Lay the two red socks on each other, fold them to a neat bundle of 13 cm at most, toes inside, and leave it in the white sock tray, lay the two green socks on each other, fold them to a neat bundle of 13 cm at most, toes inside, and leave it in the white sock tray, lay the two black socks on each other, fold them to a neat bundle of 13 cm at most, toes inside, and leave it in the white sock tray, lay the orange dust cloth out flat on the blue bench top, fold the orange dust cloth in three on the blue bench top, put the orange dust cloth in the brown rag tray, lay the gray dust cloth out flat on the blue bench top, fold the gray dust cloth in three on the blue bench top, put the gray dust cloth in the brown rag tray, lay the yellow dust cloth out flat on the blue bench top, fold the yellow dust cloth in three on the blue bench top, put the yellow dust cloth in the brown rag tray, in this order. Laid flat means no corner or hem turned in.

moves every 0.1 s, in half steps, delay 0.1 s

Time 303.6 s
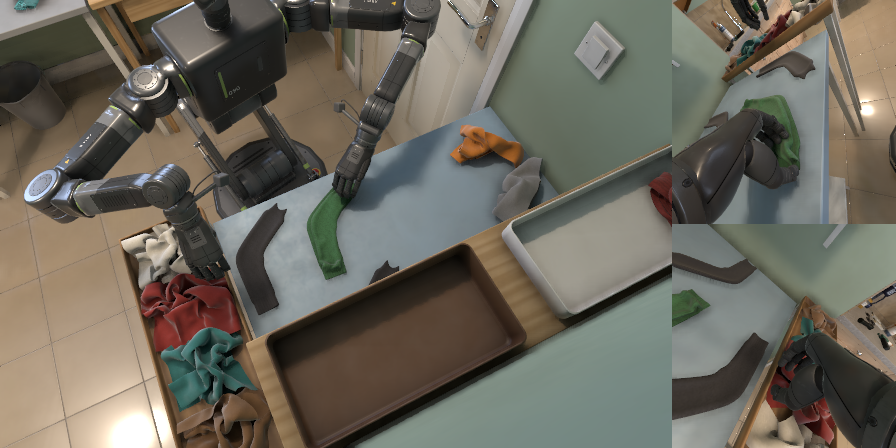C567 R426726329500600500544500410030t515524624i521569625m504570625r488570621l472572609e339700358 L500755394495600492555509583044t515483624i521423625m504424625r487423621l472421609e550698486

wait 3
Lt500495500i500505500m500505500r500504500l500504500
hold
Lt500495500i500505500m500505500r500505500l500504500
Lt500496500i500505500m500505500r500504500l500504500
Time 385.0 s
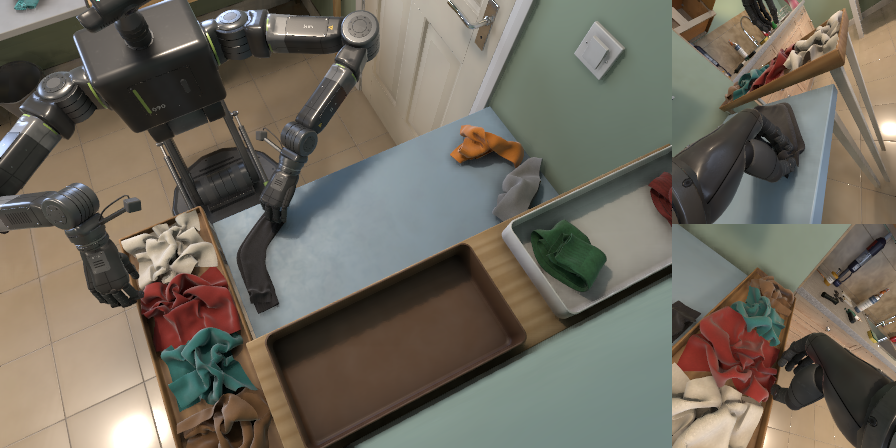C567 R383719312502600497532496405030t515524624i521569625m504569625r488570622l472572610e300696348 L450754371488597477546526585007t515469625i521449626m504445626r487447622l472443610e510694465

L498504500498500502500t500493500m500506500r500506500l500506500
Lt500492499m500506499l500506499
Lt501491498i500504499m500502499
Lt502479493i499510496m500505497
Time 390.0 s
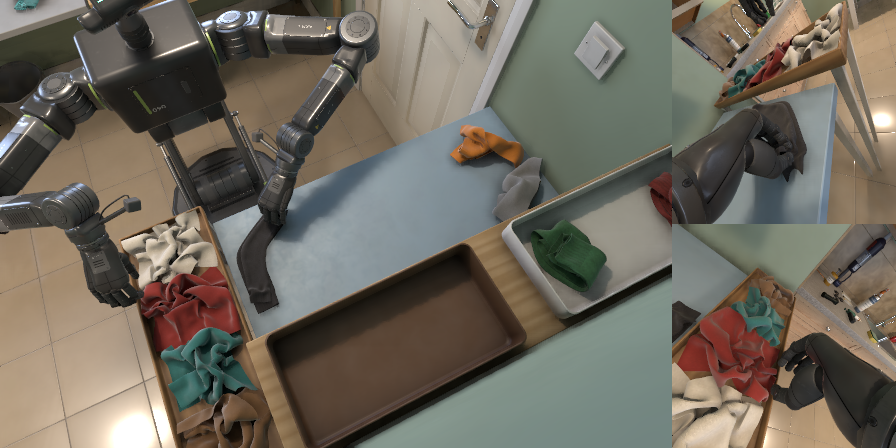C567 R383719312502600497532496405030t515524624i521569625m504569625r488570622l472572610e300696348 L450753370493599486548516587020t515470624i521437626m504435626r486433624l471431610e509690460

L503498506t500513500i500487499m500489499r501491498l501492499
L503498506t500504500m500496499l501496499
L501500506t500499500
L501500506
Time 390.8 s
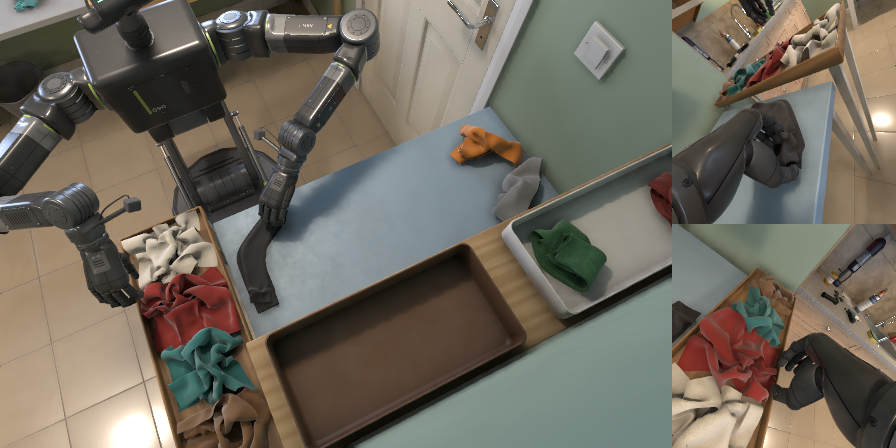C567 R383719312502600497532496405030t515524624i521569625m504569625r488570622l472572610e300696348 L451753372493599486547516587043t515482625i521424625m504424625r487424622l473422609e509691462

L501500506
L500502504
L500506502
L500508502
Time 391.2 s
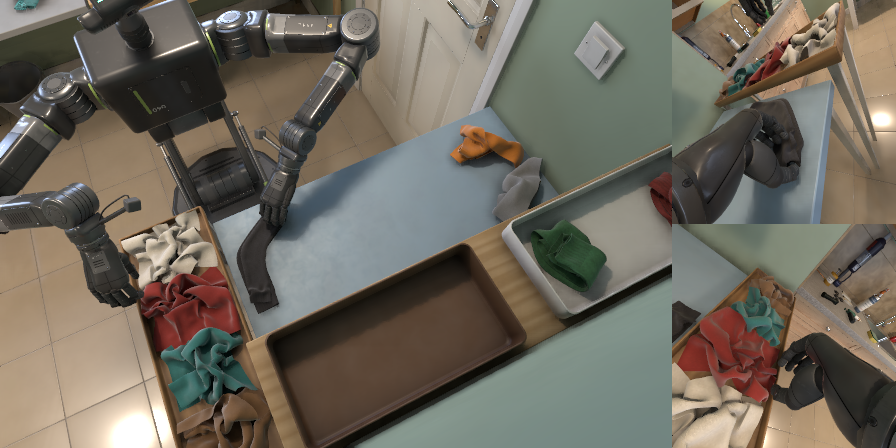C567 R383719312502600497532496405030t515524624i521569625m504569625r488570622l472572610e300696348 L451754373493599486547516587043t515482625i521424625m504424625r487424622l473422609e510691463

L500508502e500498498
Le498498496
hold
hold
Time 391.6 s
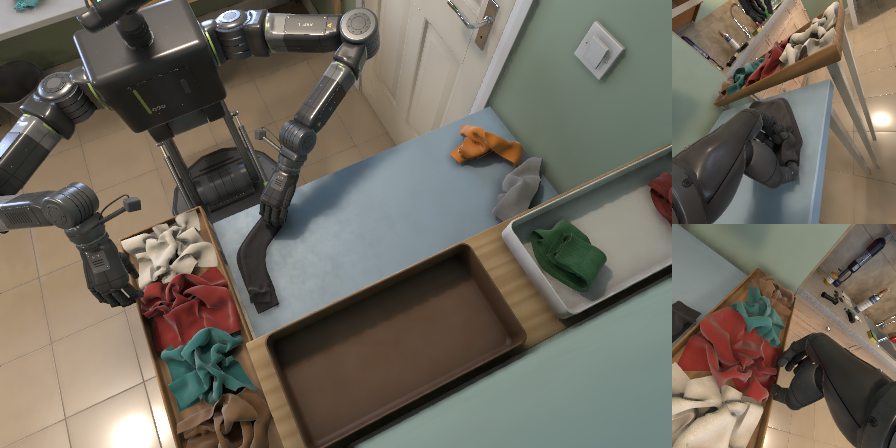C567 R383719312502600497532496405030t515524624i521569625m504569625r488570622l472572610e300696348 L451754373493599486547516587042t515482624i521424625m504424625r487424622l473422609e509690462

L500506500498500502500
hold
hold
L498506500500500500500t500498500i500502500m500503500r500503500l500503500
L496506498t500495500i500505500m500505500r500505500l500505500
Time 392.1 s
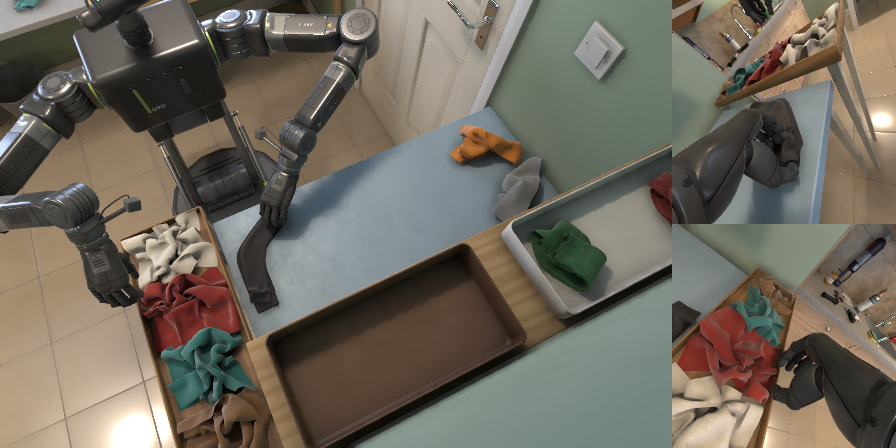C567 R383719312502600497532496405030t515524624i521569625m504569625r488570622l472572610e300696348 L451754373492599486547516587043t515482624i521425625m504424625r487424622l473422609e509690462

L496506496m500505500r500505500l500505500
L496506496498500502500i500504500m500505500r500505500l500505500
L496506496496500502500i500504500m500505500r500505500l500505500
L496506496494500503500t500495500i500504500m500505500r500505500l500505500
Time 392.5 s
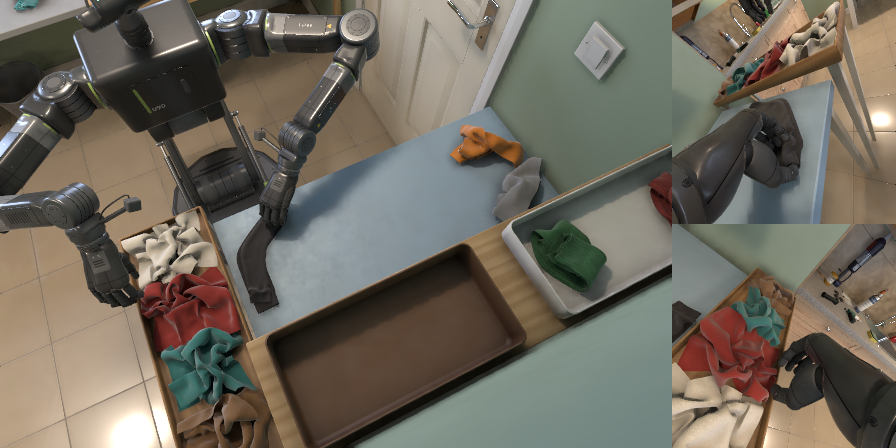C567 R383719312502600497532496405030t515524624i521569625m504569625r488570622l472572610e300696348 L451754372492599486547516587036t514482624i521430625m504430625r487430622l473428609e509691461

L496506496494500503500t500494500i500504500m500505500r500506500l500505500
L496506496494500503500i500505500m500505500r500506500l500505500
L496508496492500503500t501494500m500505500r500506500l500505500
L496508496491500505500t501494500i500505500m500505500r500506500l500505500
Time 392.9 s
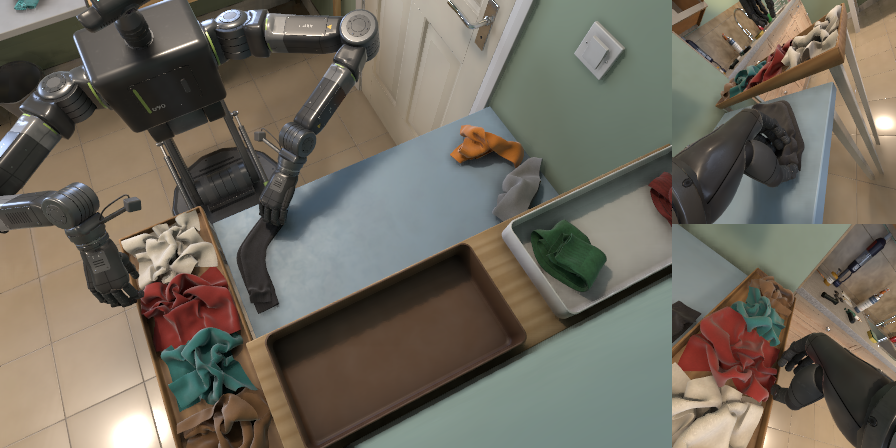C567 R383719312502600497532496405030t515524624i521569625m504569625r488570622l472572610e300696348 L450754371491598483547519586029t514479625i521434625m504436625r487436622l472434609e509691462

L496508498489500507500t500494500i500505500m500505500r500506500l500505500
L498508498487500507500t501493500i500505500m500505500r500506500l500505500
L498508498485500508500t500494500i500505500m500505500r500506500l500505500
L498508498483500508500t500494500i500505500m500505500r500506500l500505500
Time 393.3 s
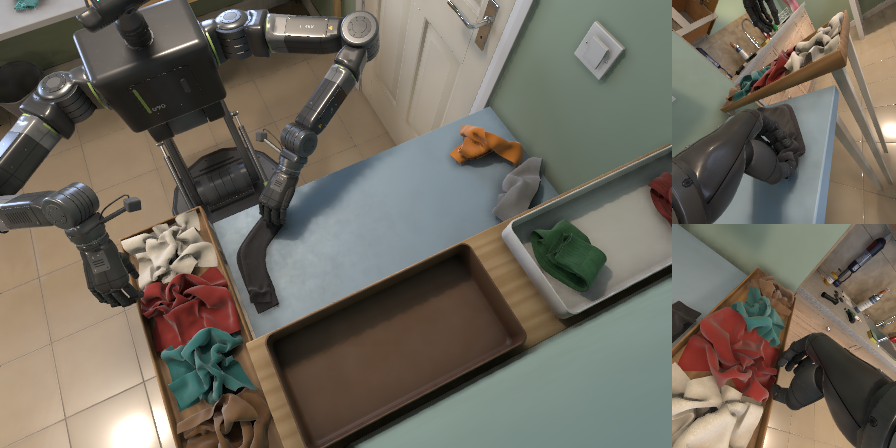C567 R383719312502600497532496405030t515524624i521569625m504569625r488570622l472572610e300696348 L450754370487596476546527584015t515472624i521441625m504443626r487445622l472441609e510694464

L498508498487500507500t500495500i500505500m500506500r500506500l500505500
Lt500496500i500506500m500506500r500506500l500505500
Lt500496501i500506500m500506500l500505500
Lt500496500i500507499m500505499l500505500
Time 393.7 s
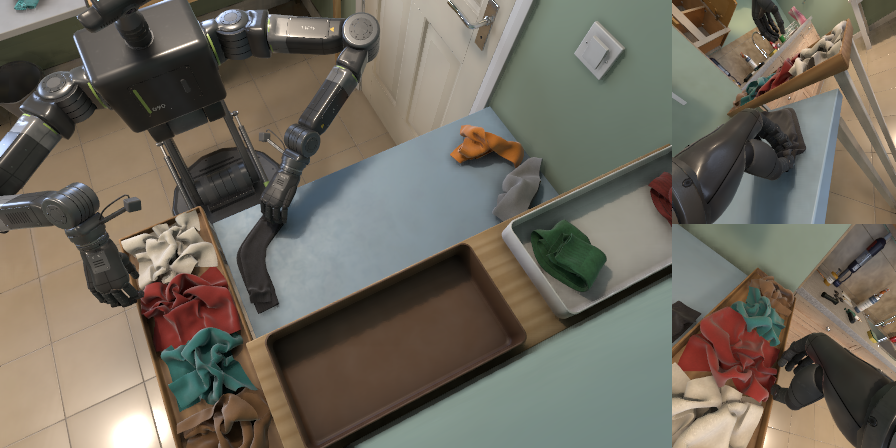C567 R383719312502600497532496405030t515524624i521569625m504569625r488570622l472572610e300696348 L449754369484594470545534582004t515466624i521445626m504448626r487451622l472446609e510697466

Lt500495500i500507498
Lt501491498i500508498m500505498
Lt502480493i499513495m501508496
Lt503470487i498519492m501511495
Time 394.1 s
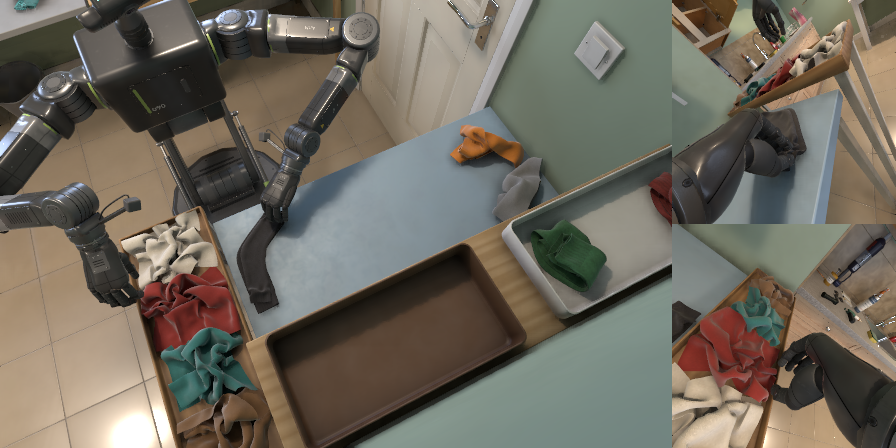C567 R383719312502600497532496405030t515524624i521569625m504569625r488570622l472572610e300696348 L449754369484594470545535582001t515465625i521448626m504450627r487453622l472451609e510697466

Lt504467485i497519491m501511494
hold
hold
hold
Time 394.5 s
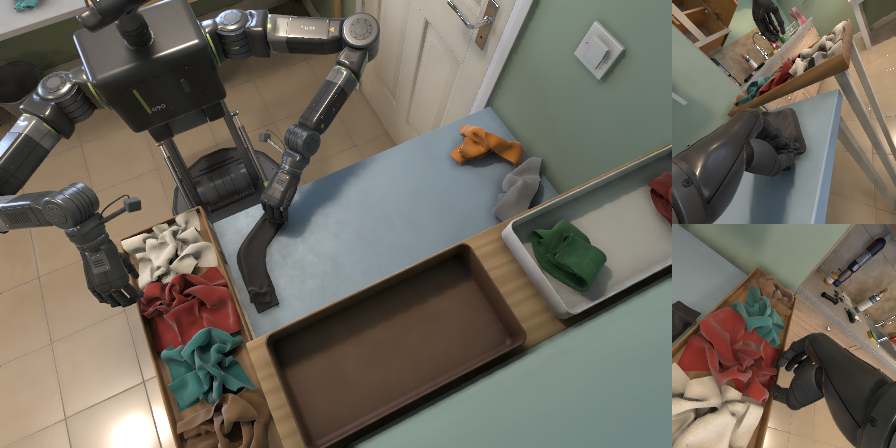C567 R383719312502600497532496405030t515524624i521569625m504569625r488570622l472572610e300696348 L449755369484594470545535582000t516463625i522449626m502453625r487453622l472451609e510697466

L498498500504500498500
L496492500511500495500
L496484498517500490500i496520491
L496478496519500488500e492456465
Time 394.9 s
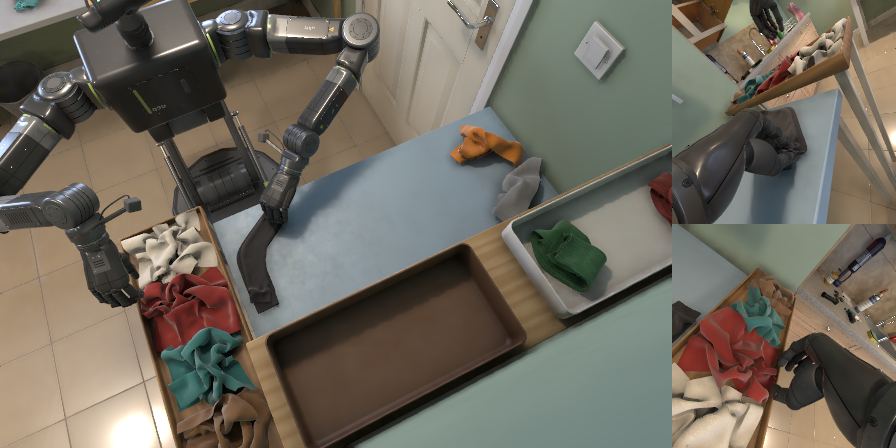C567 R383719312501600497532496405030t515524624i521569625m504569625r488570622l472572610e300696348 L449754369487596476546528584000t516462625i523448626m502454625r487453622l472451609e510694463

L495474493521500488500
L495474491521500488500
L493476491519500490500
L493480491517500490500
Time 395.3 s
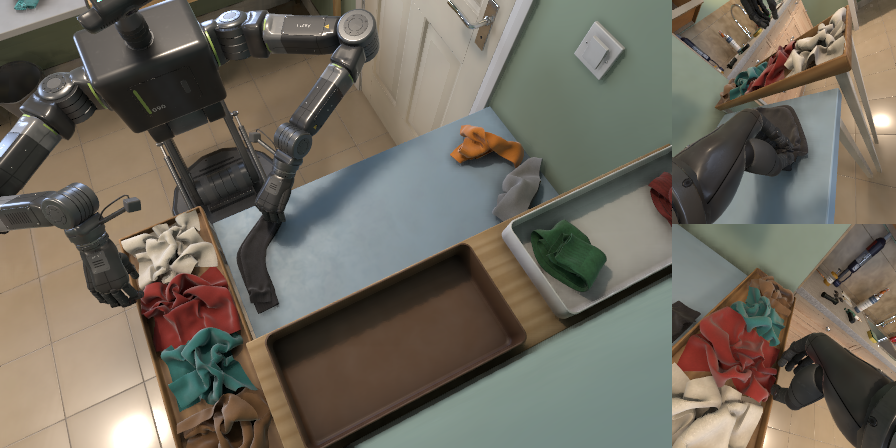C567 R383719312502600497532496405030t515524624i521569625m504569625r488570622l472572610e300696348 L449750368493599488548514587000t515462625i521448626m502454625r487453622l472451609e508687457

L493484491513500491500
L495488493509500495500
L496492498504500496500
hold
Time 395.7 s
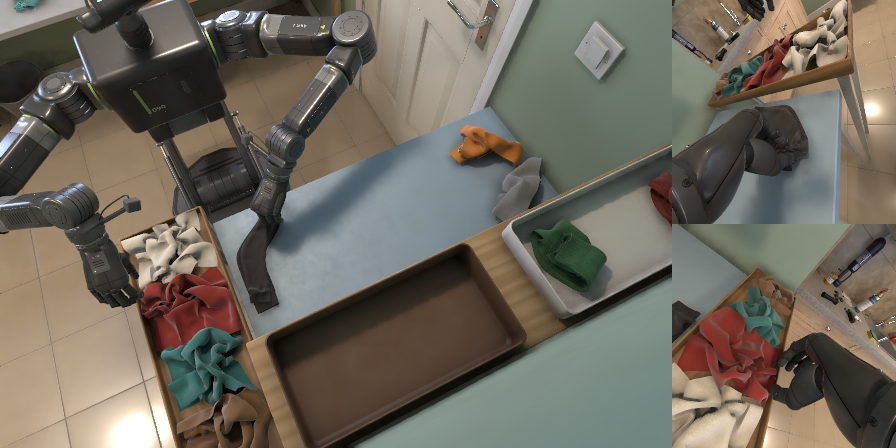C567 R383719312502600497532496405030t515524624i521569625m504569625r488570622l472572610e300696348 L448747367498600496548504588000t515462625i521448626m502454625r487453622l472451609e506683451

hold
hold
L496496496504500498500
L493490489506498497500
L488484483511496493500
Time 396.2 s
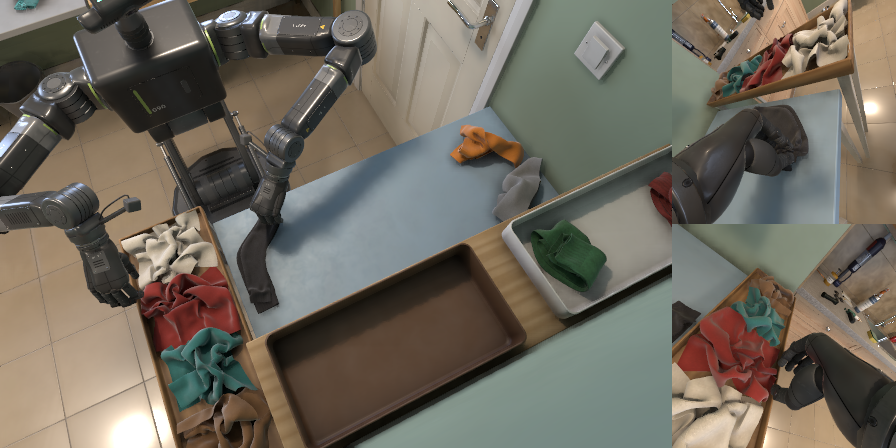C567 R383719312502600497532496405030t515524624i521569625m504569625r488570622l472572610e300696348 L448747366499600498548503588000t515462625i521448626m502454625r487453622l472451609e505682450

L484482478515494492500
L485484474517494492500
L485488472517494492500
L485490472517492492500
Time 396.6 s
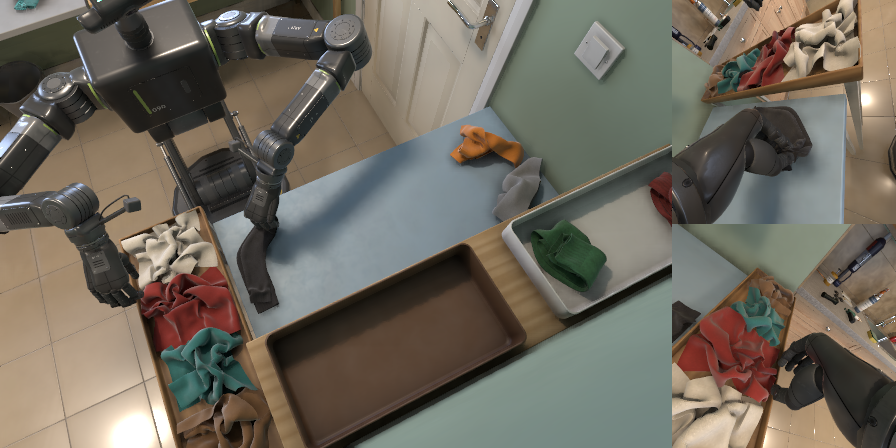C567 R383719312502600497532496405030t515524624i521569625m504569625r488570622l472572610e300696348 L445744361504600509544490589000t515462625i521448626m502454625r487453622l472451609e499677439

L485492470517490492500
L485494470517488492500e458480445
L487496470517488492500e456482445
L489496469517486492500
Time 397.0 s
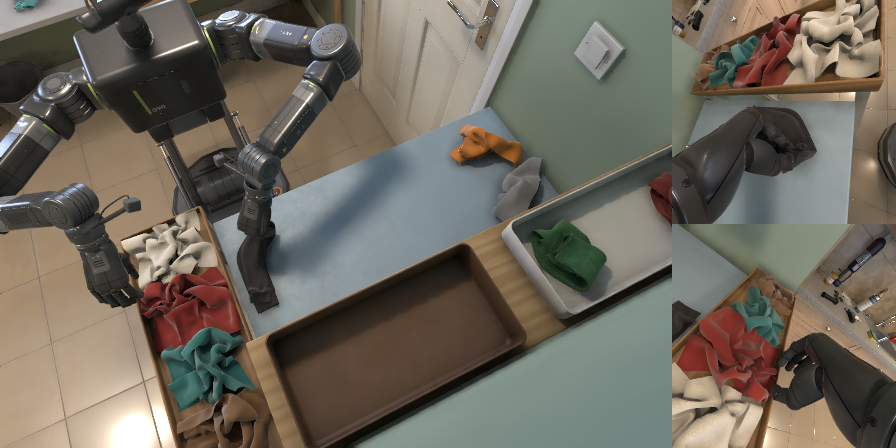C567 R383719312502600497532496405030t515524624i521569625m504569625r488570622l472572610e300696348 L443743356508598520538479590000t515462625i521448626m502454625r487453622l472451609e494674431

L489498469519486492500
L491502469519486494500
L491506471519486494500
L493512471519486494500
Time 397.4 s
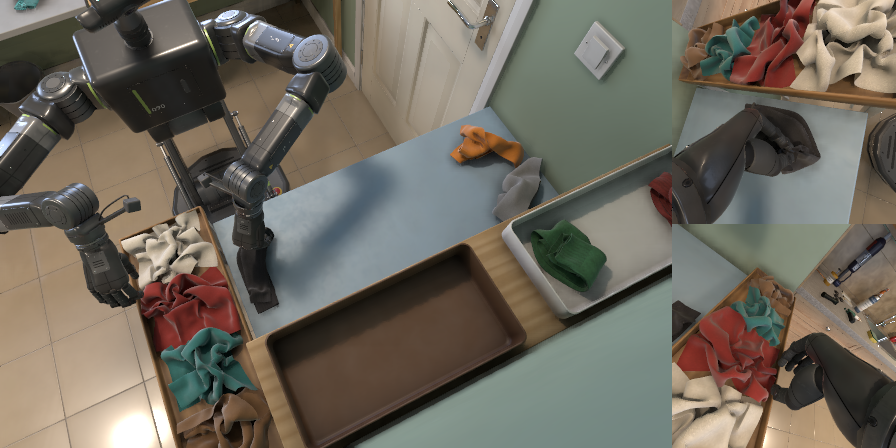C567 R383719312502600497532496405030t515524624i521569625m504569625r488570622l472572610e299695348 L441743350510593535527464589000t515462625i521448626m502454625r487453622l472451609e483673418

L495516473519486494500
L497516474517488496500
L499518476517488496500
L500518480515488496500
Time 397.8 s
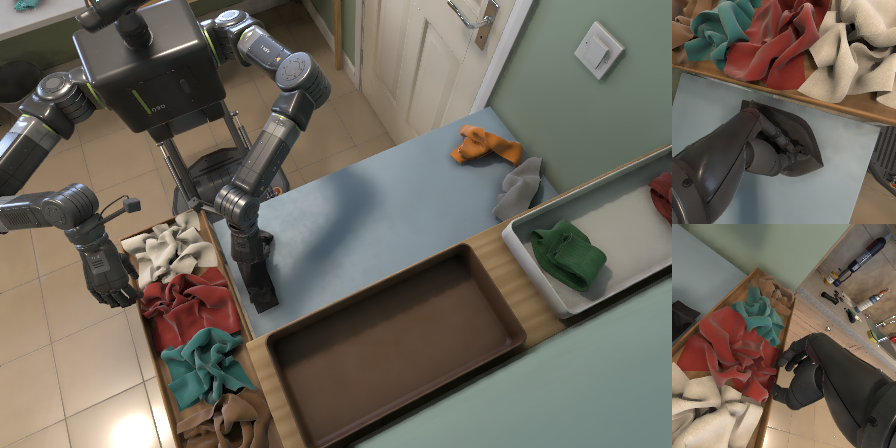C567 R383719312502600497532496405030t515524624i521569625m504569625r488570622l472572610e299695348 L439746344510588547518452586000t515462625i521449626m502454625r487453622l472451609e474677410

L500520484512490497500
L499516488510492499500
L501512494508496499500
L500504498504498498500
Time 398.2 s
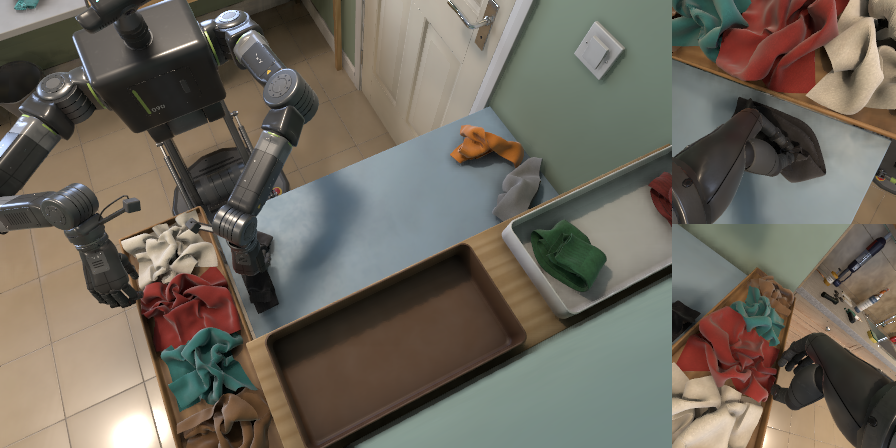C567 R383719312502600497532496405030t515524624i521569625m504569625r488570622l472572610e299695348 L439750341508583556511444582000t515462625i521449626m502454625r487453622l472451609e469681405

hold
L502498502
hold
hold
hold
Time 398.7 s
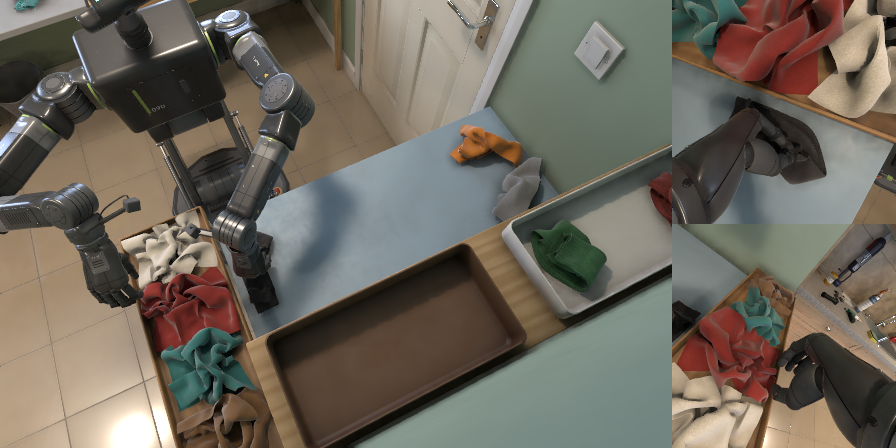C567 R383719312502600497532496405030t515524624i521569625m504569625r488570622l472572610e299695348 L439750341508582557511443581000t515462625i521449626m502454625r487453622l472451609e468681404

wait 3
L502496502t503472487i498517492m502505496r500498500l500499500
Lt502486494i499503499m501497499r500493500l500495500
L500496500t500501499i500493500m500487501r500489500l499488500
L500496500t500508500i499489499m501485500r500486500l500486500
Lt500511501i500489499m501487500l500491500
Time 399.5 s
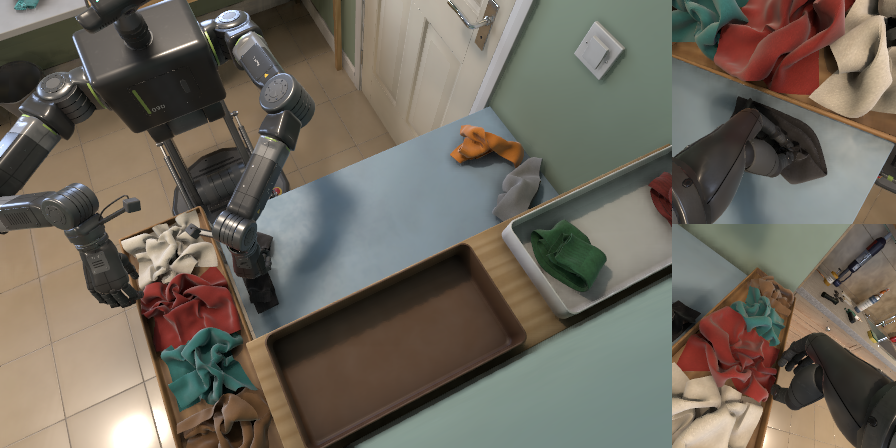C567 R383719312502600497532496405030t515524624i521569625m504569625r488570622l472572610e299695348 L439750340508582557511443581005t515463624i521443626m503443625r487443622l471441609e468681404

Li500491499r500493500l500493500
L500496500t500503500i500497500m501498500l501497500
Li500501500
Lt500499500l501499500
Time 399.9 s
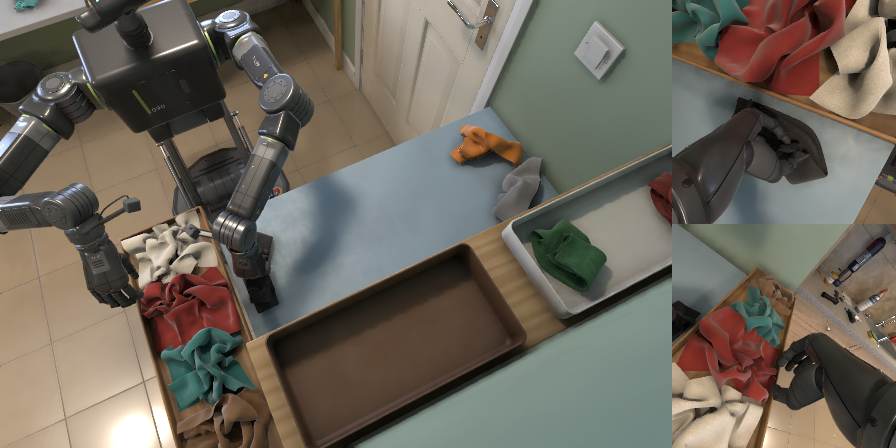C567 R383719312502600497532496405030t515524624i521569625m504569625r488570622l472572610e299695348 L439750340508582557511443581020t515471624i521435625m504436625r487436622l472435609e468681404

hold
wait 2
L500490498500498500500
L501484494
L499476488498496502500
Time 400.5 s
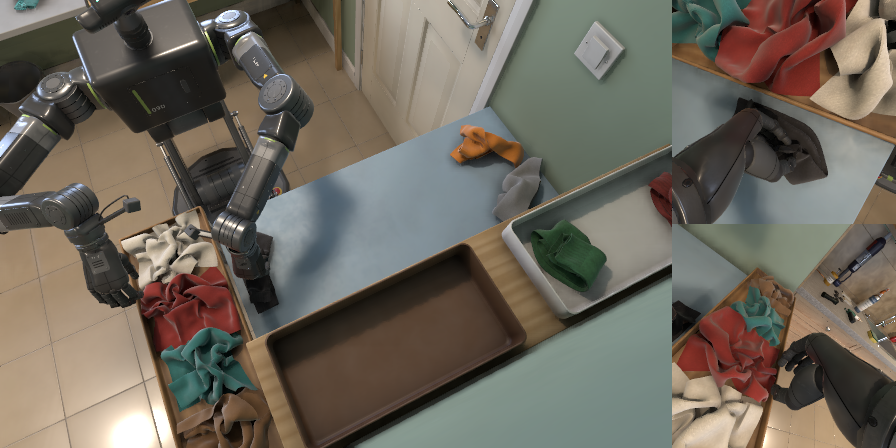C567 R383719312502600497532496405030t515524624i521569625m504569625r488570622l472572610e299695348 L439750340508582557510443581018t515470624i521437625m504437625r487436622l473434609e467681404

L500472484496492502500
L504472480494490501500e485488494
L506476479492488499500
L509480475488486499500
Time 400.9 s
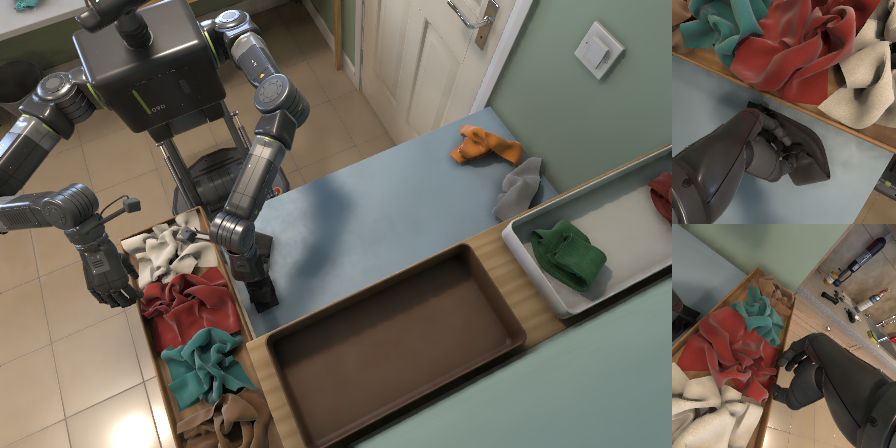C567 R383719312502600497532496405030t515524624i521569625m504569625r488570622l472572610e299695348 L439745336504583555507444583018t515470624i521437625m504437625r487436622l473434609e465680403

L511482471484482500500
L515484469478478500500
L518484466474476499500
L518488466472476499500
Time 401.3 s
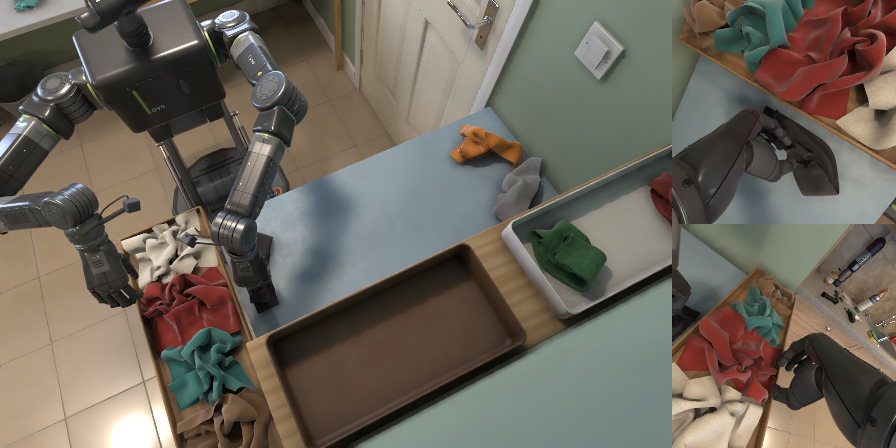C567 R383719312502600497532496405030t515524624i521569625m504569625r488570622l472572610e300695348 L441742330499588547497453588018t515470624i521437625m504437625r487436622l473434609e465678403

L518490468474474497500
L515496469476474495500
L513500469476476495500
L515508469477476493500
